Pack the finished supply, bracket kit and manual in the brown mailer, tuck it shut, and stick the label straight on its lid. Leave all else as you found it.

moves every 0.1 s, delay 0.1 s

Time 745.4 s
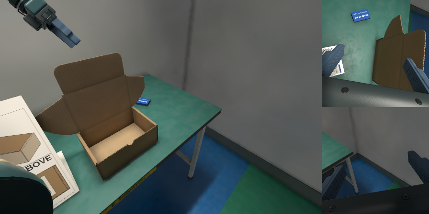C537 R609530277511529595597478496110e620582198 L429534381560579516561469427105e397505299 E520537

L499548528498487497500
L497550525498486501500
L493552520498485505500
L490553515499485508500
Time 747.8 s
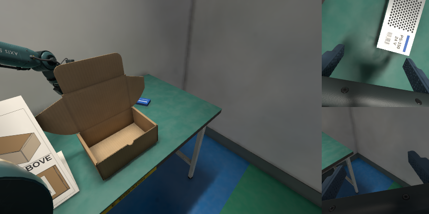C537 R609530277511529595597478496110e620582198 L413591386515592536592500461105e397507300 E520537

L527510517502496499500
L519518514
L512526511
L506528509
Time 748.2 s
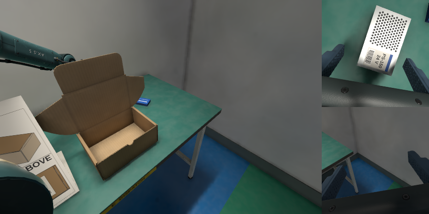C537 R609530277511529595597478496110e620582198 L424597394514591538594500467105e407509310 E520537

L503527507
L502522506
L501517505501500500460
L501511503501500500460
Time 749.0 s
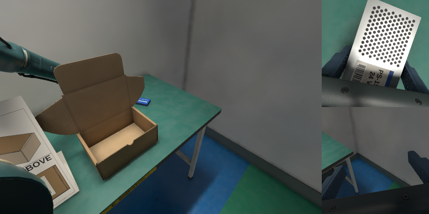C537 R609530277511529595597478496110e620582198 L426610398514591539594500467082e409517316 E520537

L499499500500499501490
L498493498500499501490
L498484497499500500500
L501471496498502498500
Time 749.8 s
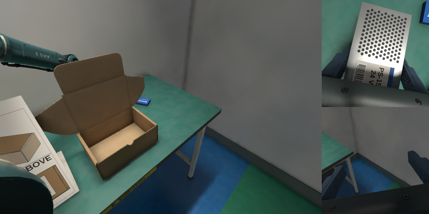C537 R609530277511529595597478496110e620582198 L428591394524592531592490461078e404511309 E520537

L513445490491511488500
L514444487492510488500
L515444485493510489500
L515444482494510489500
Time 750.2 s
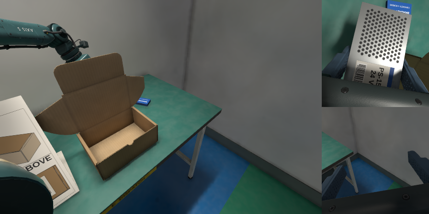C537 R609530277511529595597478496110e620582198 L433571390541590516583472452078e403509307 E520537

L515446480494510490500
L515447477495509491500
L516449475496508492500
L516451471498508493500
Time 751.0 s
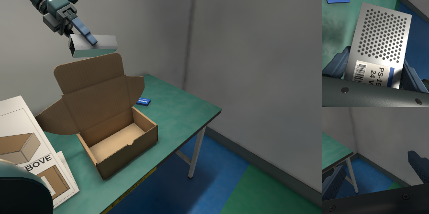C537 R609530277511529595597478496110e620582198 L445529368560580495560451437078e401499298 E520537

L517475456506504501500
L517486454508503504500
L518496453510502506500
L518510456511501508500
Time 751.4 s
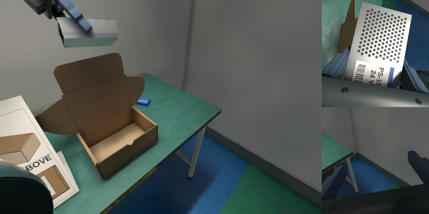C537 R609530277510529595597478496110e620582198 L452519349558581499557458429078e393496284 E520537

L516522462512500509500
L514535471511499510500
L512543479510499510500
L510549490509498509500
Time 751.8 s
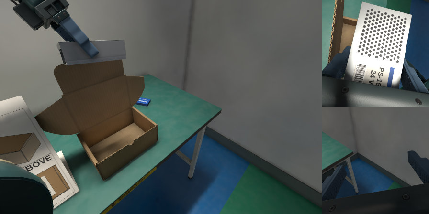C537 R609530277510529595597478496110e620582198 L460531332545588515562482424078e385499270 E520537

L509551498507498507500
L507551505505498506500
L505549509504498505500
L504547513
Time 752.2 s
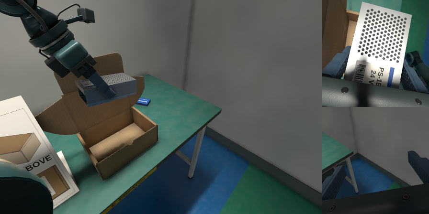C537 R609530277511529595597478496110e620582198 L464553332534590525566496425078e387497272 E520537

L503544516501499502500
L502541518501499502500
L502538517501499502500
L502531515
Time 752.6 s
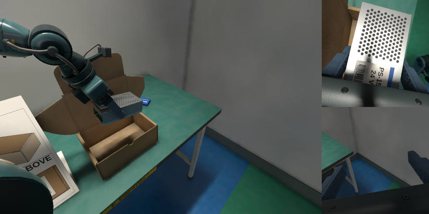C537 R609530277511529595597478496110e620582198 L466569337531591527567499426078e391496280 E520537

L501523513500499500500
L500513509
L499506504
L500501501
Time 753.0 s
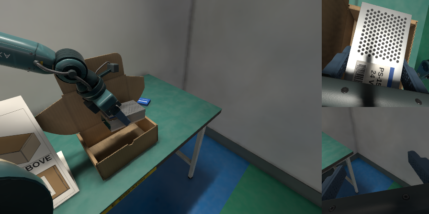C537 R609530277511529595597478496110e620582198 L466580343531591528568500427078e396496288 E520537

hold
hold
hold
L498503498501500499500
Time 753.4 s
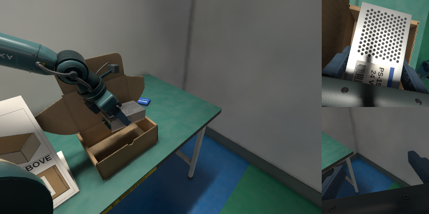C537 R609530277511529595597478496110e620582198 L466581343530591528568500427078e396496288 E520537

L496508496502500499500
L495516494503499498500
L495524494503499497500e503499503
L496532495502500497500e508500511
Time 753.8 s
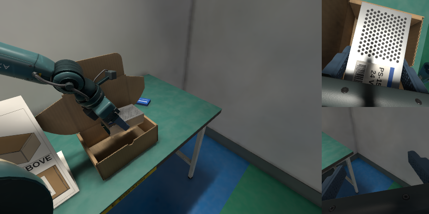C537 R609530277511529595597478496110e620582198 L465586341532590531569500427078e395497288 E520537

L497536496e510506519
L499535498
L500530499
L500522500
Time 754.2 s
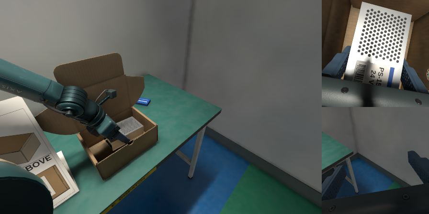C537 R609530277511529595597478496110e620582198 L464603340534589531569500427078e397502297 E520537

L500515500
L500510499
L500507499500500500514
L500505499
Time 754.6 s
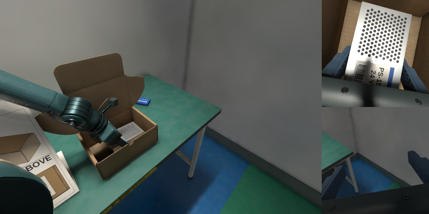C537 R609530277511529595597478496110e620582198 L464608340534588532569500427083e394509299 E520537

hold
hold
hold
L500498500e503495500
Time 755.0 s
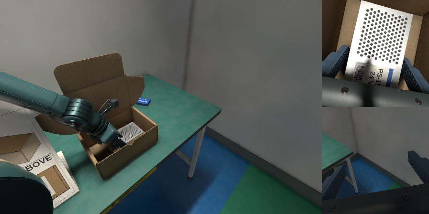C537 R609530277511529595597478496110e620582198 L464608340534589532569500427092e394509299 E520537

L500494500e504491498
L499484499e506480491
L498474498e511468485
L497463498e506467475
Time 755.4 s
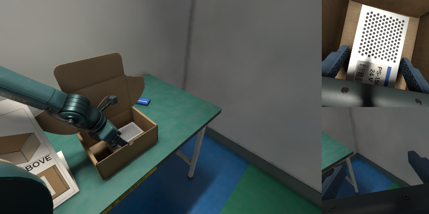C537 R609530277511529595597478496110e620582198 L463603340534589532569500427092e396505298 E520537

L497457497500499500500e493480468
L497456489497498500500e484491464
L498458481492496500500
L498459473488493500500
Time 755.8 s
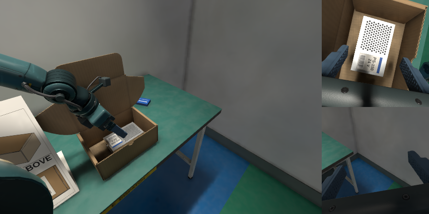C537 R609530277510529595597478496110e620582198 L462583335533590529571497430092e392495281 E520537

L497459467486491499500
L494456466485489498500
L490454470485488498500
L486453478487486497500
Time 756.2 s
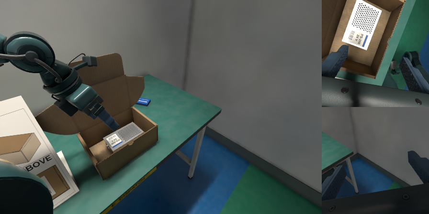C537 R609530277510529595597478496110e620582198 L460567323532593517579483441092e388495269 E520537

L482452485489485496508
L476453495491484494500
L471455505493483494500
L466461514495482494500
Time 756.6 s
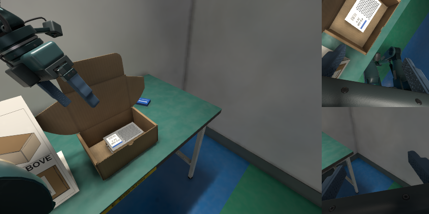C537 R609530277510529595597478496110e620582198 L452547318537592511587470462100e385497255 E520537

L462467521497482494500
L459476527499482494500
L457483531500482494500
L455492533500482496500e500499502
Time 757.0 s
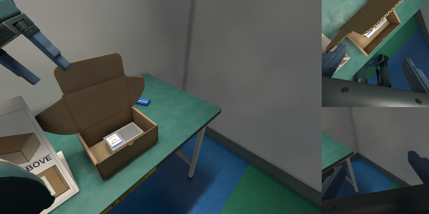C537 R609530277510529595597478496110e620582198 L433533329543588519590458489100e383499250 E520537

L453499534500482497500
L453508533501482499500
L453516531501482501500
L453522527501482502500
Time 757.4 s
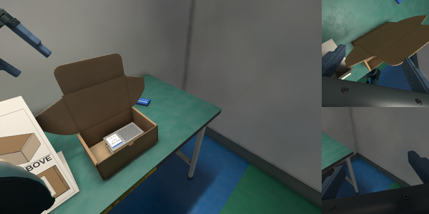C537 R609530277510529595597478496110e620582198 L414535343540587530589455512100e383499252 E520537

L454528524500483504500
L455534520499484506500
L456538517499484507500
L458541513499485509500
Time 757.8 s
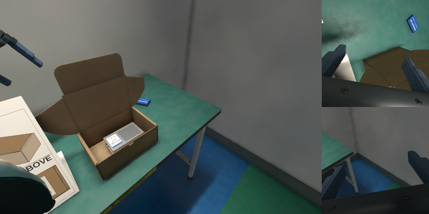C537 R609530277510529595597478496110e620582198 L397547351528589537586460530100e382500255 E520537

L460543509499485510500
L462546505498485511500
L464547501498486512500
L466548499498487513500
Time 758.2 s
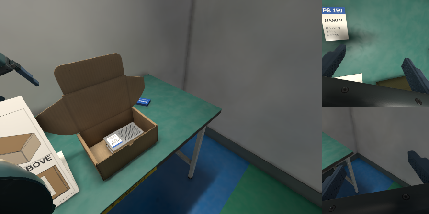C537 R609530277510529595597478496110e620582198 L380565354508592538582472550100e383500259 E520537

L467548496498487514500
L470547494497488514500
L473545493497489514500
L478538493498491512500
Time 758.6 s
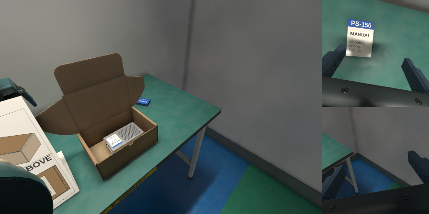C537 R609530277511529595597478496110e620582198 L367585353483593534575490565100e386497268 E520537

L484529494499493509500
L490517496499496506500
L496508498
L499502499500499501500
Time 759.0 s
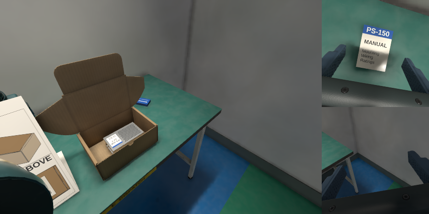C537 R609530277511529595597478496110e620582198 L361596350470591530570500572100e391496279 E520537

hold
hold
R501502507500498501464 L499506502
R502505515501495503500 L497512504
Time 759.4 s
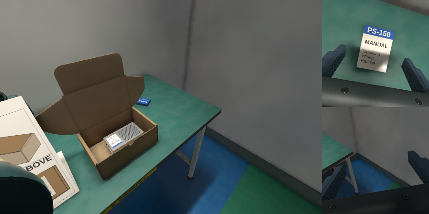C537 R610530278509529595598478497109e620582198 L361597351469590530569500572100e391496281 E520537

R502511526502491506500 L496520506
R502515535503487507500 L496525507e499515517
R501518542502485508500 L495526507e499517518
R498520544502485507500 L495524506e496517513
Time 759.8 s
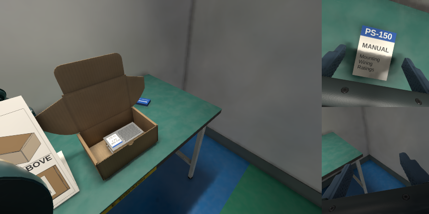C537 R610536292490527596598488514074e619585201 L359606353469591529569500572100e390502287 E520537

R493522543502485506500 L496518505
R489525542501486506500 L497513503500500500460
R486528540500487505500 L499507502500500500460
R482529538500489503500 L499504500500500500460
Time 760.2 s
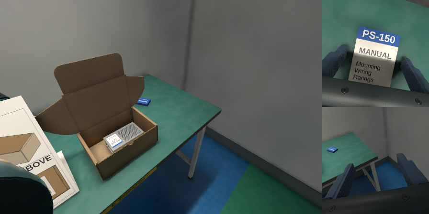C537 R606546310467524591594496535074e618587208 L358612355470590530569500572087e388507289 E520537

R479530537499490502500 L499503499500500501460
R476531535497491501500e493510528 L498502498499500501460
R475531534496493500500 L499501498499500500490
R475531533496494499500 L499497498499500500490
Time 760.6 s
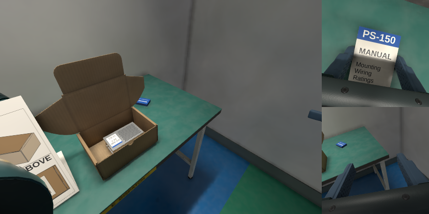C537 R597558324456525586589499546074e616590216 L358612355470590530570499572073e389507290 E520537

R475531533495495498500 L502488497499500501490
R474531533493497497500 L505476497500501501500
R475530534492499497500 L508464498500506500500
R476529535491501496500 L510456499499510500500
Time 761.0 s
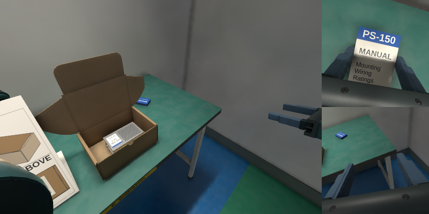C537 R585572340452535580586501551074e612592232 L359603354470590531572500569073e390501285 E520537

R477528537490503495500e485499537 L513450502499514500500
R479526538489504495500 L513448503499518501500
R482523540487506494500 L512447504500519500500
R485521541486508494500 L510446504500519499500
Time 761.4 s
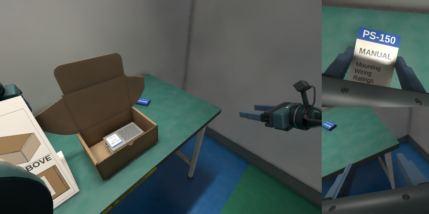C537 R576584356459551575589503546074e605590249 L365581355477590537587501550073e388495270 E520537

R489517541486510494500 L508445504500519499500
R492514539486511494500 L507445503500519499500
R495509534488510495500 L507446501500519498500
R497506526491508496500 L506447500499519498500
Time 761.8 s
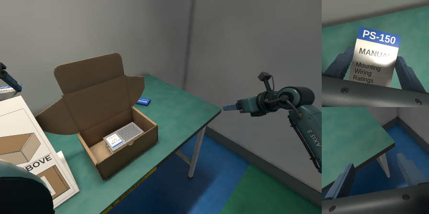C537 R572590373473568568594503533074e597581266 L368557356490590542597500524073e385496259 E520537

R500503515495505497500 L507447498499519499500
R501501506498503499500 L509450496500518500500
R501500501 L508460495500514500500
L506473496499510500500
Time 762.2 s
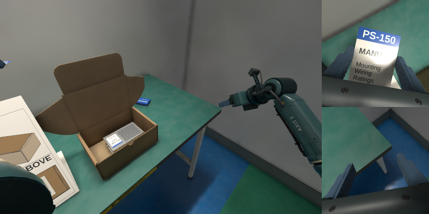C537 R572591377478572566596503529074e594578271 L371538354501590543600499500073e384497258 E520537

R500500501 L503487498499505500500
L501496500
R500500500
hold
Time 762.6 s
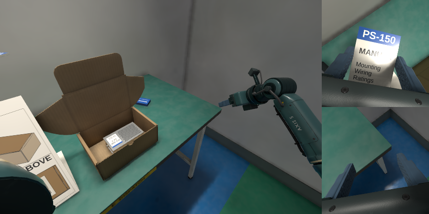C537 R572591377478572566596503528074e594578271 L372533353503591542600499494073e385497258 E520537

hold
B501498503
B502495509
B503491515
B504487521
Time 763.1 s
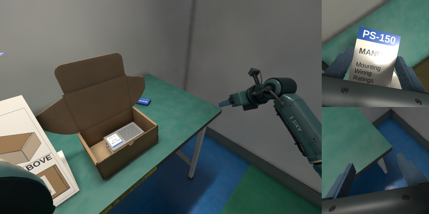C537 R572591377478572566596503528074e594578271 L372533354503591542600499494073e385497258 E520537

B506484526
B508480532
B509477537
B510474542
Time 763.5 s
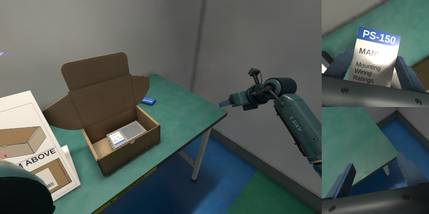C537 R572591377478572566596503528074e595578272 L372533354504591542600499494073e386497256 E520537

B511472547
B512469551
B514467554
B515465557
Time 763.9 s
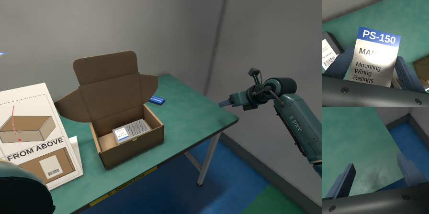C537 R572591377478572566596503528074e594578271 L372533354504591542600499494073e385497258 E520537

B515464560
B515463562
B516463563
B516462564
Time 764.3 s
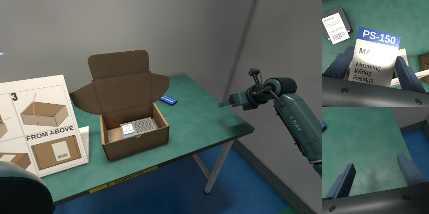C537 R572591377478572566596503528074e595578273 L372533354504591542600499494073e386497256 E520537

B516462564
B516462563
B515462562
B515463560
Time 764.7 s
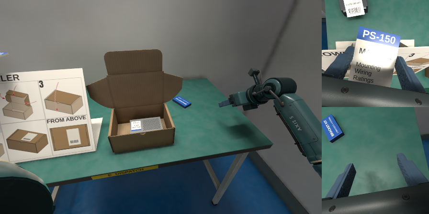C537 R572591377478572566596503528074e595578273 L372533354504591542600499494073e386497255 E520537

B514465558
B514467555
B513469552
B512471548
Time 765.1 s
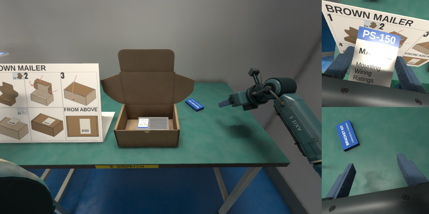C537 R572591377478572566596503528074e594578271 L372533354503591542600499494073e385497258 E520537

B510473544
B509476539
B508480534
B507483529
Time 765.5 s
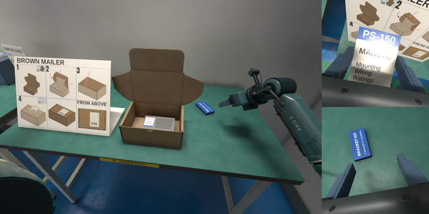C537 R572591377478572566596503528074e594578271 L372533354503591542600499494073e385497258 E520537

B505486523
B504490516
B502494510
B501497505
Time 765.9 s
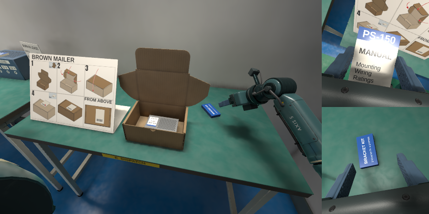C537 R572591377478572566596503528074e594578271 L372533354503591542600499494073e385497258 E520537

hold
hold
hold
hold
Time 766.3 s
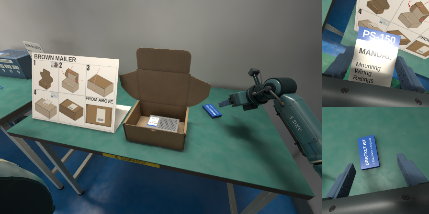C537 R572591377478572566596503528074e594578271 L372533354503591542600499494073e385497258 E520537

R496503503 L506498498500502500500
R491508506501500499500 L512497495500504500500
R484514511 L522497492500507499500
R481520514501501498500 L530499490500510499500
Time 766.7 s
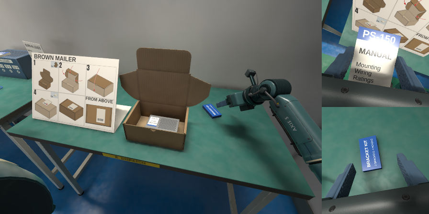C537 R569593379479571567596502528074e593578272 L376532352505591542599499490073e385496257 E520537

R482524517 L536502491501513499500
R487527517501500499500 L538506492502514499500
R492526516 L539511494503514499500
R495524514 L538514495504513499500
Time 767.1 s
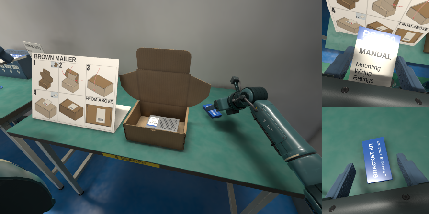C537 R562605387480571568596500528074e583579276 L393534348515589542595499469073e384498251 E520537

R497519511 L537516496505513499500
R498514508500500500460 L536518495505513499500
R499508505500500500460 L535519495505513500500
R499504502500500500460 L534520494505513500500
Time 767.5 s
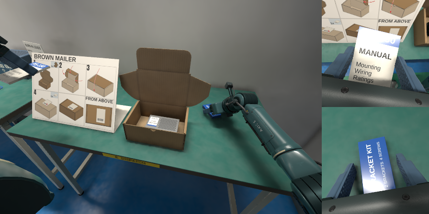C537 R561611391480571568596501528062e579577279 L409542346523586545588502452073e381503248 E520537

R501504501500501499460 L533522494505513500500
R502504501500501499460 L532524493505513500500
R502503501500501500490 L532524491504513499500
R502501500500501500490 L531524490504513499500
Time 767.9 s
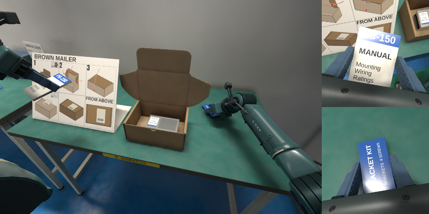C537 R561611391480571568596500528049e579578279 L421550343531583547578506438073e379507247 E520537

R502494498500500499490 L529525488504513500500
R502485493499499499500 L527524485504513500500
R501476483498496500500 L524523483504513499500
R499474472495493500500 L520521484503511499500
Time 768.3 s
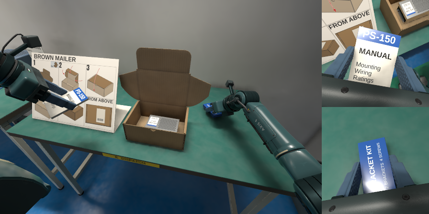C537 R561607388480571567596500529049e581578278 L433561338540580545565510425073e377511247 E520537

R497477460492489500500 L515515487502508499500
R493479452491486500500e522505485 L509509491501505500500
R488479449491484501500e518505486 L504504496500503500500
R482477450491482502500
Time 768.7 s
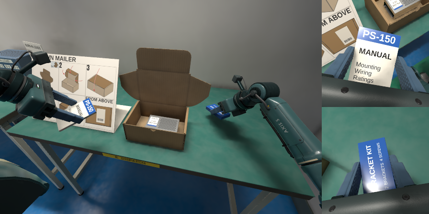C537 R559596368469579553588504547049e592580271 L439567333545579542556512418073e376514246 E520537

R474476454492481502500
R467474459494481503500
R459474468497481504500
R453476477499481504500
